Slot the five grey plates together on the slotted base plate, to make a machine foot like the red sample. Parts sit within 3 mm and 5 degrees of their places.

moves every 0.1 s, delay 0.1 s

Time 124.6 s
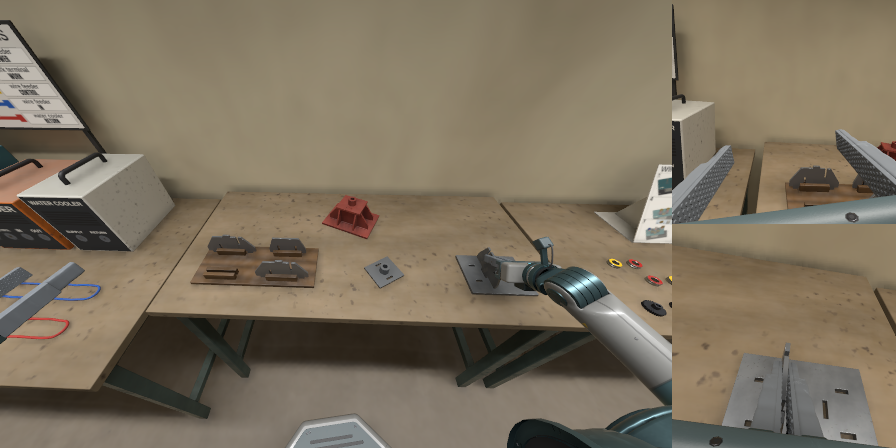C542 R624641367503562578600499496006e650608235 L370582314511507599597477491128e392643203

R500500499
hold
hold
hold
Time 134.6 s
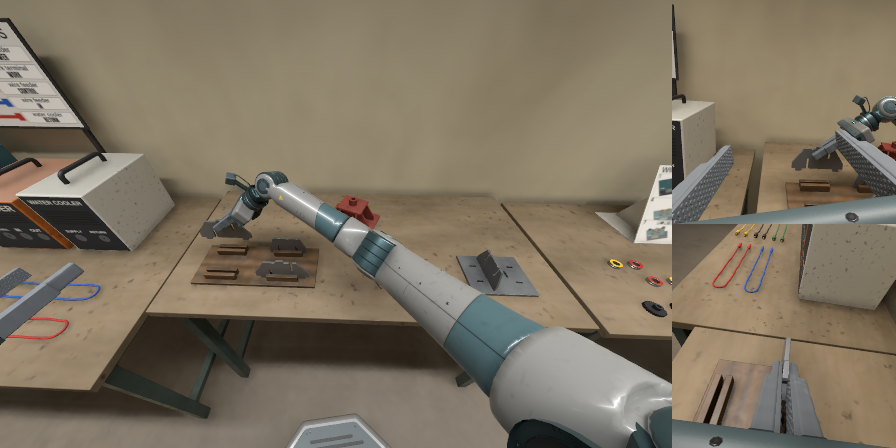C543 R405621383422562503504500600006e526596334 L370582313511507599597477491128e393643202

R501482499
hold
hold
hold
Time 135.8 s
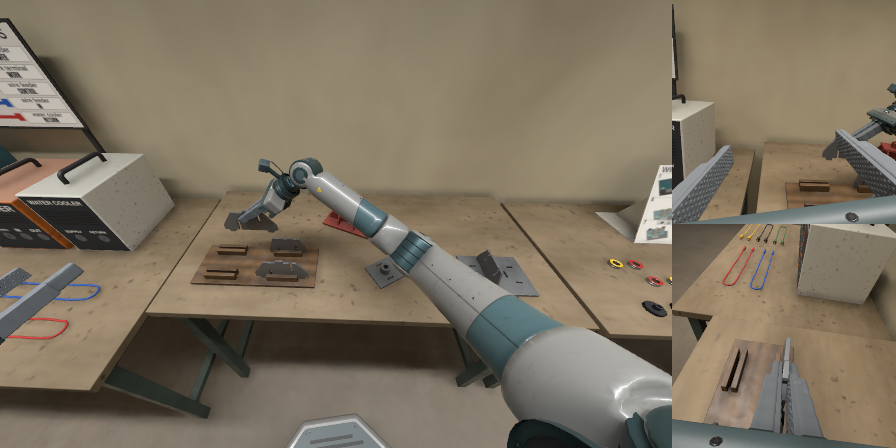C543 R429612382421561503504500600006e549601337 L370582313511507599597477491128e393643201

R572495494
R572495494e558510490
R572494494
R572494494
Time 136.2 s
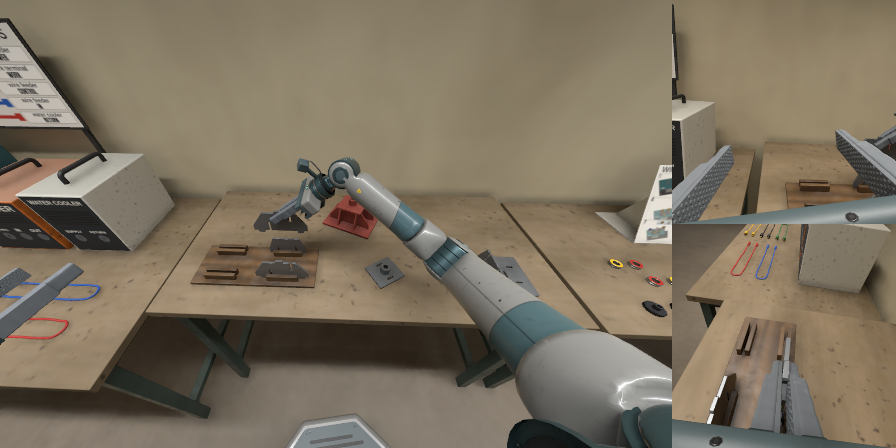C543 R456611380421561503504500600006e570605335 L370582313511507599597477491128e393643201

R572495494
R572495494
R572496495
R572496495
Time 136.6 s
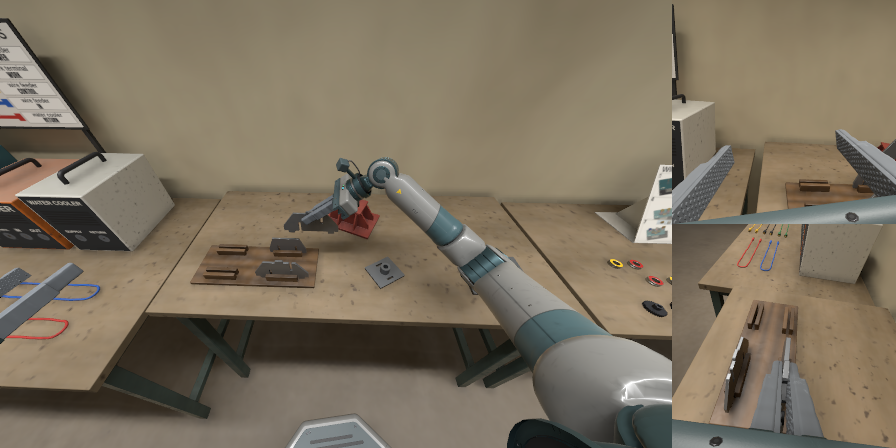C543 R477610378421561503504500600006e590606329 L370582313511507599597477491128e393643202

R572497495
R572496494
R573496494e548496472
R573497494e546495470
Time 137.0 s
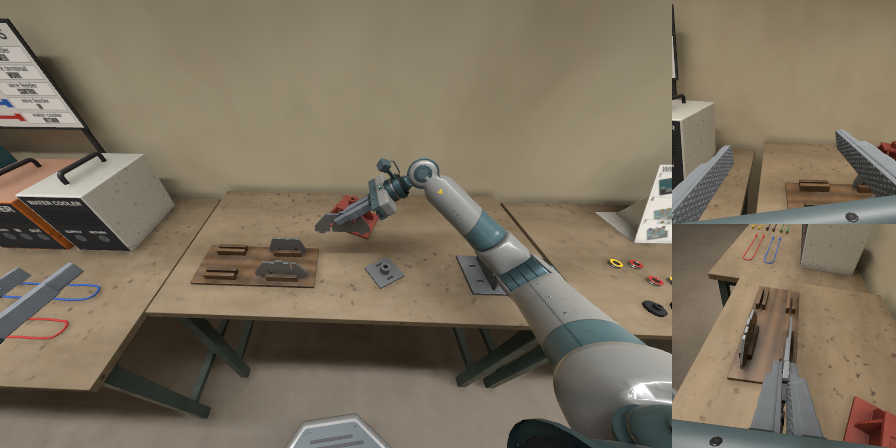C543 R504609377421561503504500600006e609605321 L370582313511507599597477491128e392643202

R572498495
R572498495
R572498495
R572499494
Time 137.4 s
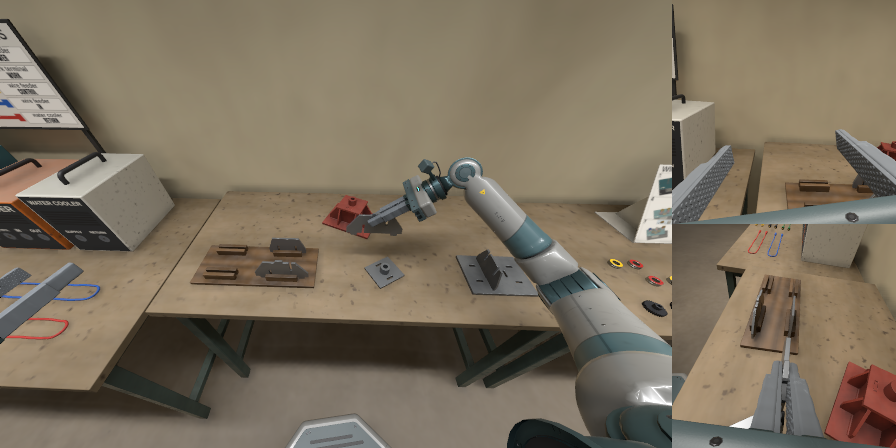C543 R528609375421561503504500600006e624603311 L370582313511507599597477491128e392643202

R572499494
R571499494
R571499495
R571500494
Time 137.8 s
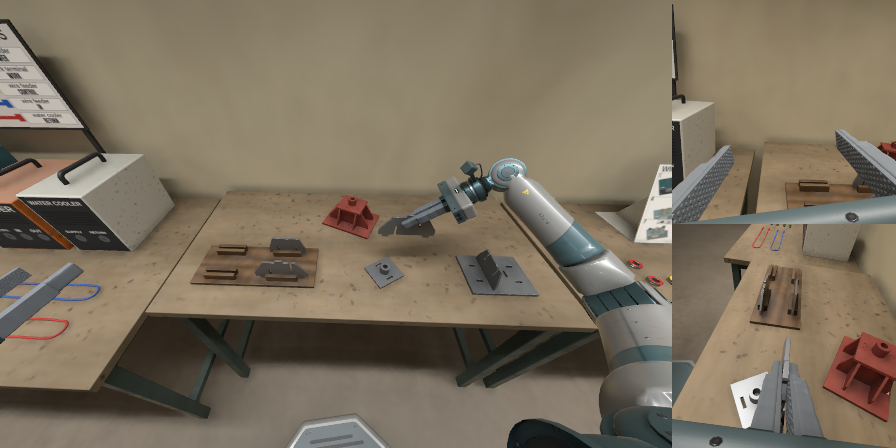C543 R550609374421561503503500600006e637598300 L370582313511507599597477491128e392643202

R571500494
R571501494
R571501494
R571501495
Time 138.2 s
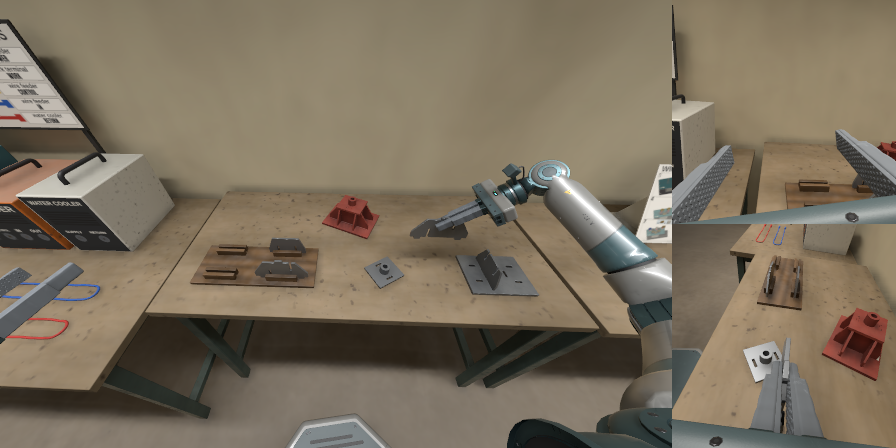C543 R577610372421561503503500600006e646592291 L370582314511507599597477491128e392643202

R571501494
R571500494501500500500
R570500494
R570501494
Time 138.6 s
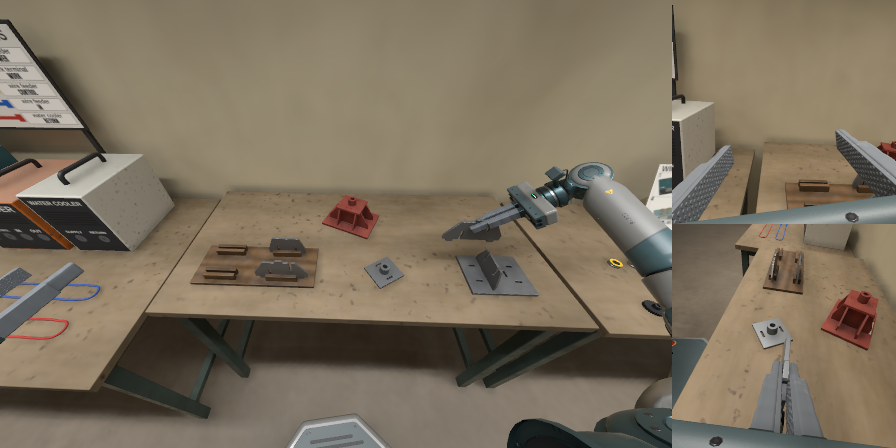C543 R601611370421561503503500600006e651586285 L370582314511507599597477491128e392643202

R567504494
R561508494
R544517496
R525524497
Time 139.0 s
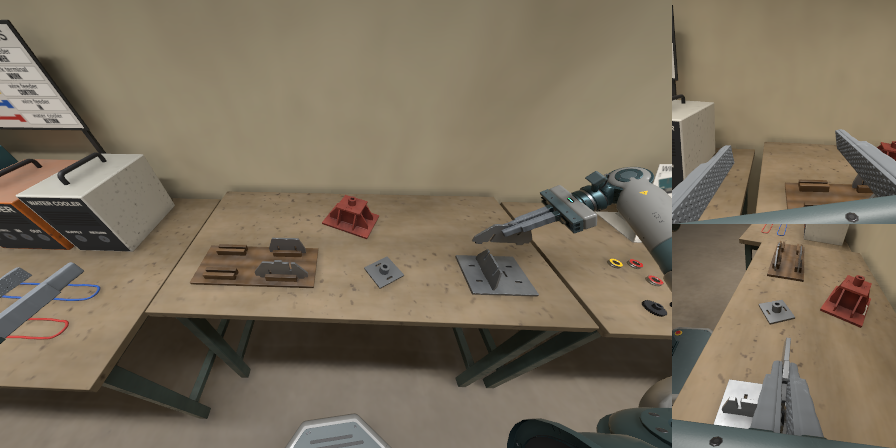C543 R622613369421561503503499600006e652582285 L370581314511507599597477491128e392643202

R509526498
R502523498
R500514498
hold
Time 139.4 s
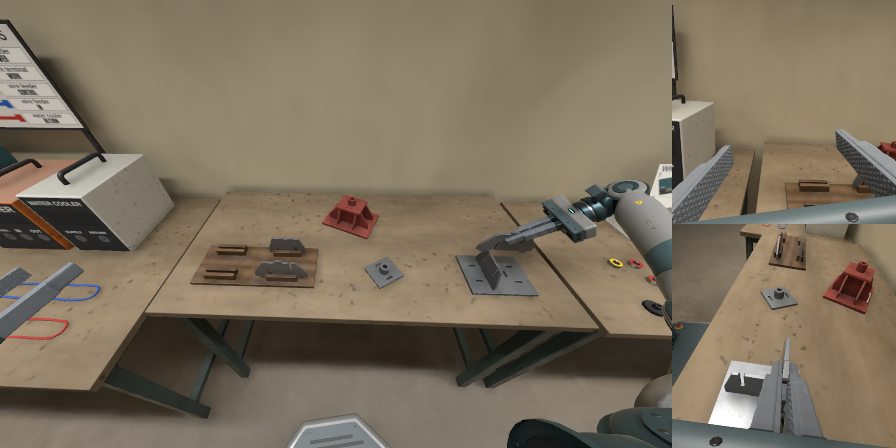C543 R628623369421561503503499600006e651584287 L370582314511507599597477491128e392643202

hold
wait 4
R497497498
hold
hold
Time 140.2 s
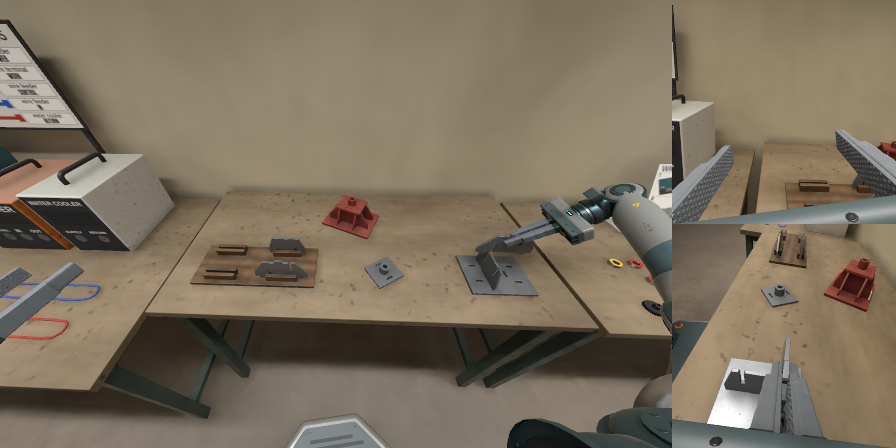C543 R628624368421561503503500600006e651585287 L370582314511507599597477491128e392643202

hold
R498499499
R497501498
R497504498
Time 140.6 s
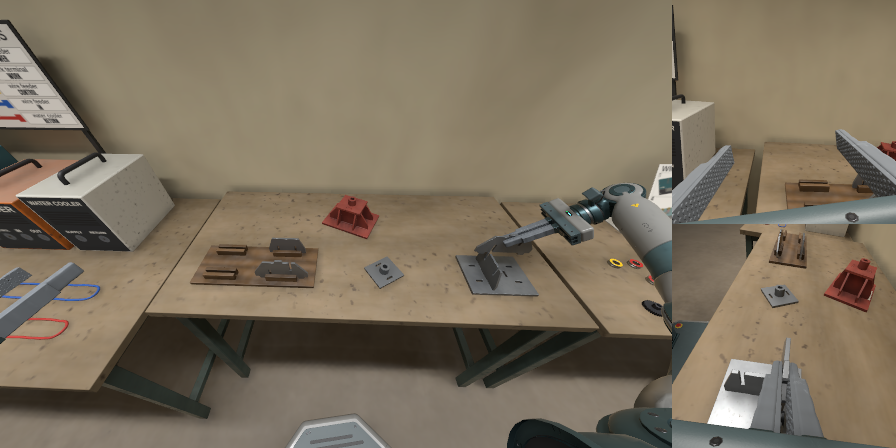C543 R628624368421561503503500600006e651585287 L370582314511507599597477491128e392643202

R498506498
R499512499
R499519499
R499525499
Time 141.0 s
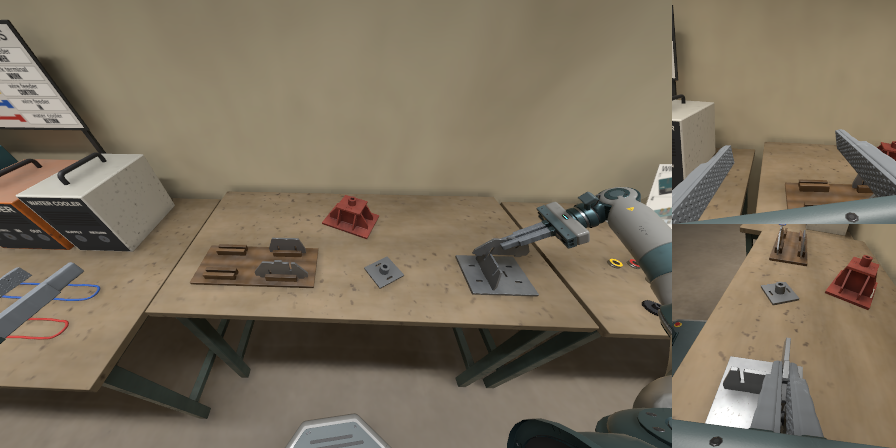C543 R627628368421561503503499600006e651586286 L370582314511507599597477491128e392643202

R499527498
R500524498500500499500
R500519498
R499520499
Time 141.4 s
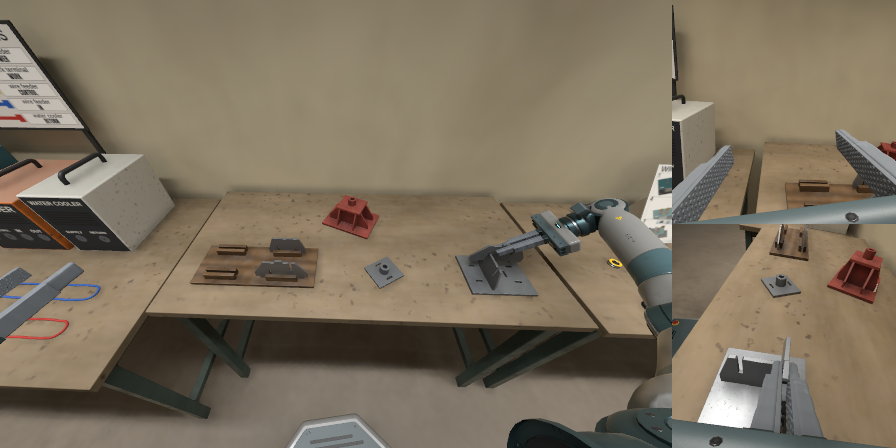C542 R628635369420560504503498600005e649589288 L370582314511507599597477491128e392643202

R498519499
R497512499
R496513499
hold
